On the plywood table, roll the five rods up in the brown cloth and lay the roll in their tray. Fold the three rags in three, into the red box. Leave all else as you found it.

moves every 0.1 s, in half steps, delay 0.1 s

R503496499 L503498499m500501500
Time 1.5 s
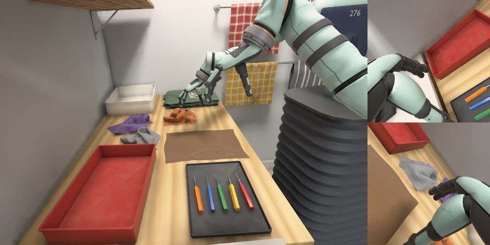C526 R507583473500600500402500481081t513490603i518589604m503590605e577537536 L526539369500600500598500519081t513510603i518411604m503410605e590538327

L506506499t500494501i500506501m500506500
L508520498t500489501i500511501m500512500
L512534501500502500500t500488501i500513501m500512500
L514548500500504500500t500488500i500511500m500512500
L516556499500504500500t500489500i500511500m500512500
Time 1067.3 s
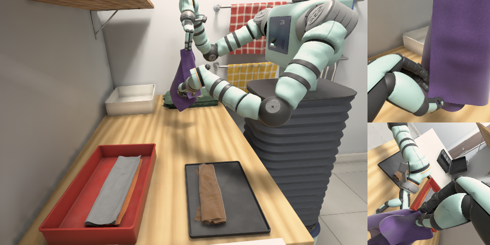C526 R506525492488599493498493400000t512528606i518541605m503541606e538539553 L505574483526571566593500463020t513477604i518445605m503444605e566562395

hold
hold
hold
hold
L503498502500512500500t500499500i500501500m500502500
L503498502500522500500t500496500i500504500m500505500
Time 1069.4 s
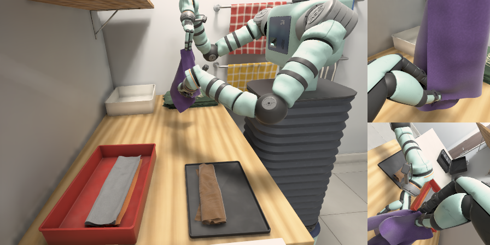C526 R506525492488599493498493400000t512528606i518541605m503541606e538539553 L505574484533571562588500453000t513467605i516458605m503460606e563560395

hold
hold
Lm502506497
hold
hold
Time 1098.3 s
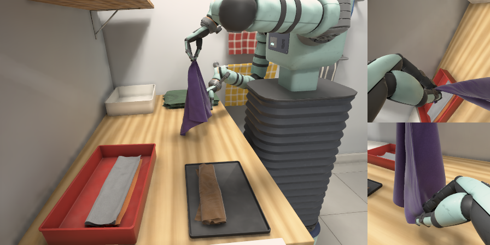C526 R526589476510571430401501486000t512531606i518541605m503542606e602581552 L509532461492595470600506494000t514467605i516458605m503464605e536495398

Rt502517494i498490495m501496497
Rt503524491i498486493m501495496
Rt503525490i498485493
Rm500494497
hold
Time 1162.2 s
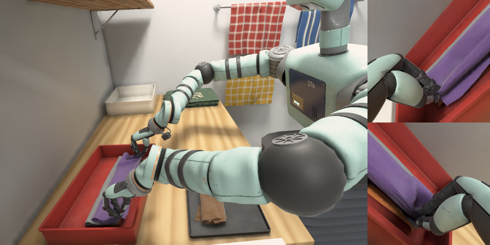C526 R455608417482598500402482503000t511528604i517538604m505541605e523550480 L454608351482598500598518498000t512467605i519458605m504459605e535541301

Rt501496500i501514501m499511500 Lt501508500i499491500m499489500
R503496502500500500500t501494501i501514501m500512501 Lt501510500i499487500m500488500
Ri501512500 L503496502t501510501i499489500
Rt500497500i500505500 Lt500505500i500495500
R503498499i500501500m500501500 Lt500501500i500499500
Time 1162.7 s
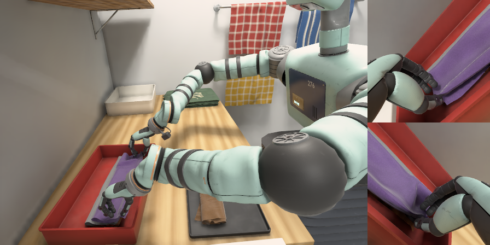C526 R455608418483599500402483502016t512525605i518554605m504554605e523550480 L454608350483599501598517498016t513475604i518446605m503446605e535541301

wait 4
R502496501
hold
hold
R503490502 L503490499
R503484502 L503484499
R502476504501502503500 L504478498499500502500
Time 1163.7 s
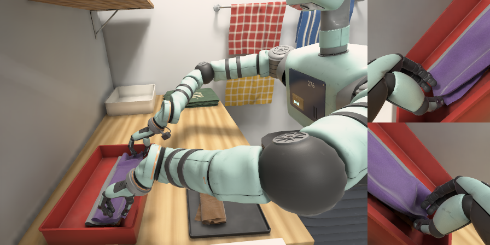C526 R455608418483599500402483502018t512524604i518555605m504555605e523549480 L454608350483599501598517498019t513476604i518445605m503445605e535540301

R503472507 L502474497
R504470505 L502472497501502503500
R504470505 L503470495
R504472505501500503500e499482502 L503470495
R503472502 L502472497499500502500
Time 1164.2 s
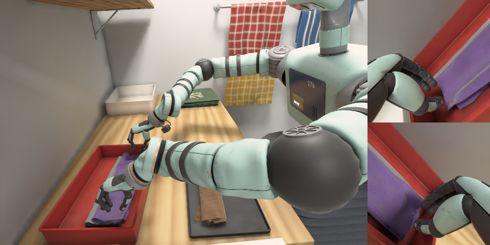C526 R455601419482598501402482503018t512524604i518555605m504555605e523546482 L454601349481598501598519497018t513476604i518445605m503445605e536537299

R503470502501500503500 L502470497
R503470502 L502470497501500503500
R503472502499500502500 L504472498
R503472502 L504472498501500503500e503482499
R505470503501500503500 L502470497
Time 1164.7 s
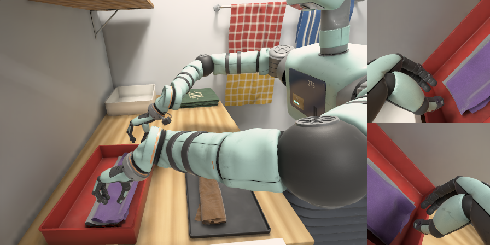C526 R456594419479598501402479503018t512524604i518555605m504555605e523542484 L454594348479598501598521497018t513476604i518445605m503445605e538533297

R506470502 L504470498
R504478501 L503476499499500502500m500501500
R502484501 L501484498
R502490501 L503490499
hold
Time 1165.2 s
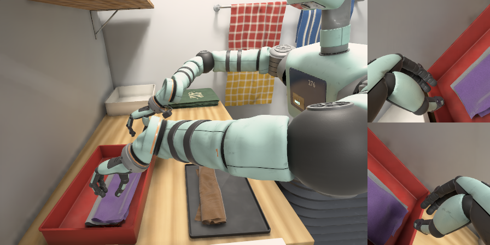C526 R456588420478598501402478503018t512524604i518555605m504555605e524538485 L454588347478598500597522497018t513476604i518445605m504446605e539529296

R502496501499500502500 L502496501
hold
hold
R508488503t500497500i500503500m500503500 L506488502t500503500i500497500m500496500
R511476505t500492500i500508500m500508500 L510476502t500509500i500491500m500491500
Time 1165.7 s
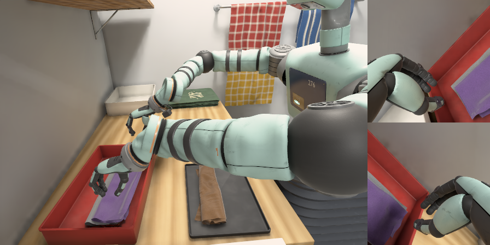C526 R456588420478597500403478503018t512524604i518555605m504555605e524538485 L454588347478598500597522497018t513476604i518445605m504446605e539529296

R514464505t500487500i500513500m500513500 L515464503501498503500t500514500i500486500m500486500
R517458504502500501500t500483500i500516500m500516500 L518458505t500517500i500484500m500483500
R518456505t500482500i500518500m500518500 L518456505t500518500i500483500m500482500
R518454505t501484501i500518500m500518500 L517454507t500516500i500483499m500482500
R520456506499500502500t501484499m500517500 L520456506t500516499i500487499m500484500
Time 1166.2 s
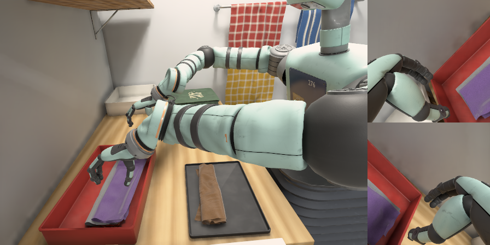C526 R459579421477597501403477503055t512506605i518574606m504573606e525533488 L458579348477597501597524498056t513494605i518426606m503426605e541525294

R522458508t500489498i500509498 L522458508502500501500m500490500
R525460510m500505499 L525460510i500495499
R529462510e510472514 L529462508499500502500
R531464512502500501500 L530464509
R533468513 L532466510
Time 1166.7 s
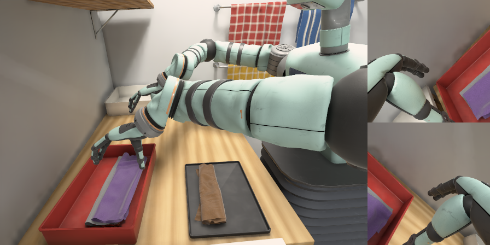C526 R465568423476597500403476503081t513490603i518587605m503589605e527526492 L464568350475597501597525498081t513510603i518412604m503410605e545519292

R534470514e507492507 L534468511e511478498
R534470514e513482516 L535470512500500500500
R536470515 L536472511
R537470513500500500500 L536472511500500500500
R535472512 L536470511
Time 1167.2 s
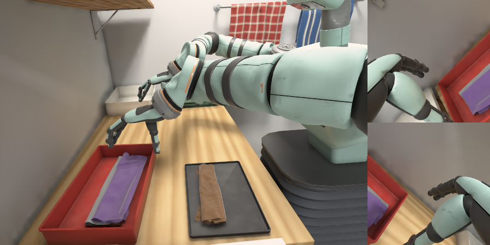C526 R474560427475597501403475502081t513489603i518587605m503590605e532520497 L473560353475597501597525498081t513510603i518411604m503410605e549513290

R534470514 L534470511
R534470514500500500500 L534472511500500500500
R536470515 L536470511
R537470513 L536470511
R535472512 L534472511500500500500
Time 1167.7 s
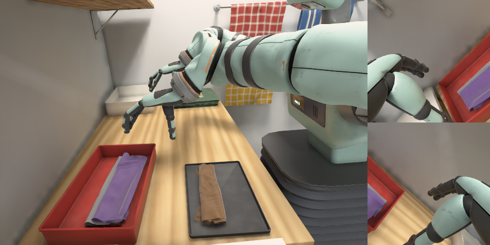C526 R484553430474597501403474502081t513489603i518587605m503590605e537515503 L482553356474597501597526498081t513510603i518411604m503410605e552509289

R526478511 L528478509
R517484507 L518484505
R509490504 L509490504
hold
hold
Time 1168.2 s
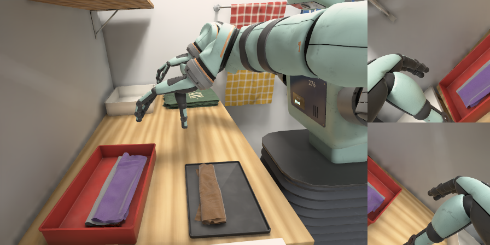C526 R490548433475597501403475502081t513489603i518587605m503590605e540512505 L488548358474597501597526498081t513510603i518411604m503410605e554506289

hold
L503496499
hold
hold
hold
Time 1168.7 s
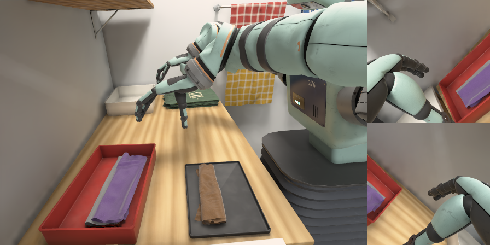C526 R490548433475597501403475502081t513489603i518587605m503590605e540511505 L488548358474597501597526498081t513510603i518411604m503410605e554506289

hold
hold
hold
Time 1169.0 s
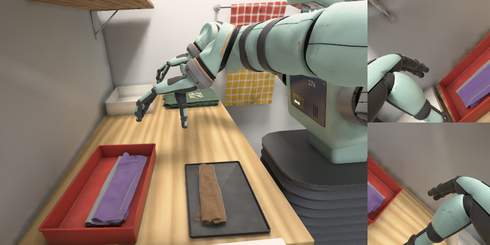C526 R490548433475597501403475502081t513489603i518587605m503590605e540511505 L488548358474597501597526498081t513510603i518411604m503410605e554506289

hold
hold
hold
hold
hold
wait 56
done
